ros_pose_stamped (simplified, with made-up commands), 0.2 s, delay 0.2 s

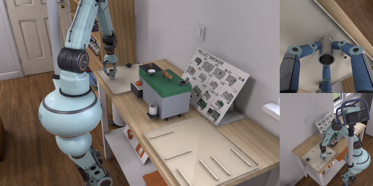R 279 297 48, 0 1 -100, -20 98 1, 26, tips 0 -21 147, 18 11 147, -18 10 147. Base. Camera -185 -1200 786, 36 79 -50, 91 -41 -1
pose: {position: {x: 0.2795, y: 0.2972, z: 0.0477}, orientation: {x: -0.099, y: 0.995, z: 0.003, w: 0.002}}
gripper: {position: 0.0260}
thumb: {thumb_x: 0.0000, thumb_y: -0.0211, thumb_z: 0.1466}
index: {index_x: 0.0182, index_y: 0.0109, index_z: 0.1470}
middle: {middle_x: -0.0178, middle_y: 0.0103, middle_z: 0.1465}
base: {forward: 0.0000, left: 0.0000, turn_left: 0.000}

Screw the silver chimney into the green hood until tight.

pose: {position: {x: 0.2791, y: 0.2965, z: 0.1039}, orientation: {x: -0.105, y: 0.994, z: 0.003, w: 0.002}}
gripper: {position: 0.0112}
thumb: {thumb_x: 0.0000, thumb_y: -0.0117, thumb_z: 0.1431}
index: {index_x: 0.0055, index_y: 0.0032, index_z: 0.1408}
middle: {middle_x: -0.0075, middle_y: 0.0046, middle_z: 0.1417}
base: {forward: 0.0001, left: 0.0000, turn_left: 0.000}
